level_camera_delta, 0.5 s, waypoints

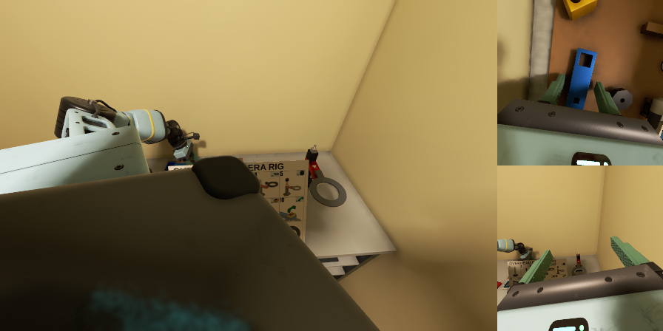R 297 28 32, -2 7 100, 98 -20 3, 110. L -269 566 612, 32 95 0, 2 -1 -100, 56. Base. Head 57 43. Camera 1399, 0 69 73, 100 0 0

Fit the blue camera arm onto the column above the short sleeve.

R500500500 L500509500500500500500 B500500500 E499500
